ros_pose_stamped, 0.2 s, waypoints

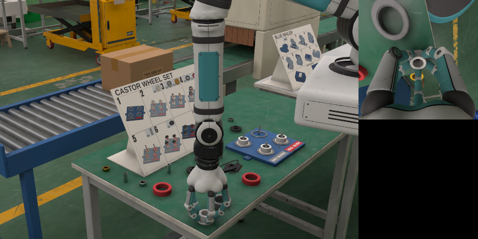R 382 140 23, 0 0 -100, 0 100 0, 35, tips 0 -25 147, 24 -8 147, 15 20 148, -15 21 148, -25 -8 147. Base. Camera 20 1066 722, 40 -83 -39, -90 -44 1
pose: {position: {x: 0.3819, y: 0.1404, z: 0.0234}, orientation: {x: 0.000, y: -1.000, z: 0.001, w: 0.000}}
gripper: {position: 0.0347}
thumb: {thumb_x: 0.0000, thumb_y: -0.0252, thumb_z: 0.1475}
index: {index_x: 0.0243, index_y: -0.0080, index_z: 0.1466}
middle: {middle_x: 0.0147, middle_y: 0.0202, middle_z: 0.1476}
ring: {ring_x: -0.0151, ring_y: 0.0209, ring_z: 0.1475}
little: {little_x: -0.0248, little_y: -0.0079, little_z: 0.1475}
base: {forward: 0.0000, left: 0.0000, turn_left: 0.000}

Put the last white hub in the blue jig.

pose: {position: {x: 0.3817, y: 0.1404, z: 0.0230}, orientation: {x: 0.000, y: -1.000, z: 0.001, w: 0.001}}
gripper: {position: 0.0205}
thumb: {thumb_x: 0.0000, thumb_y: -0.0209, thumb_z: 0.1453}
index: {index_x: 0.0206, index_y: -0.0073, index_z: 0.1453}
middle: {middle_x: 0.0108, middle_y: 0.0155, middle_z: 0.1450}
ring: {ring_x: -0.0116, ring_y: 0.0161, ring_z: 0.1450}
little: {little_x: -0.0197, little_y: -0.0064, little_z: 0.1450}
